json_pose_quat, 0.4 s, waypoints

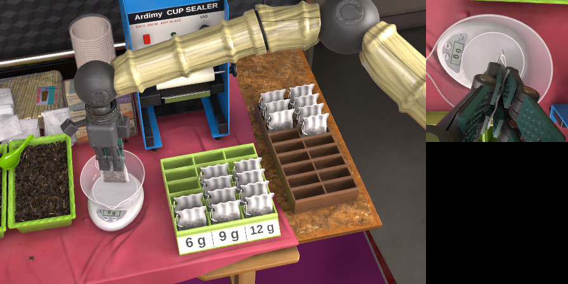R 921 -102 120, 1 0 -100, 42 -91 1, 5. Base. Camera 235 640 1274, 34 -58 -74, -87 -48 -2
{"arm": {"position": [0.921, -0.102, 0.120], "rotation": [0.003, 0.977, 0.213, 0.004], "gripper": 0.005}, "base": [0.000, 0.000, 0.000]}

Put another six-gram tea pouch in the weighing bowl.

{"arm": {"position": [0.921, -0.104, 0.107], "rotation": [0.002, 0.977, 0.213, 0.005], "gripper": 0.025}}
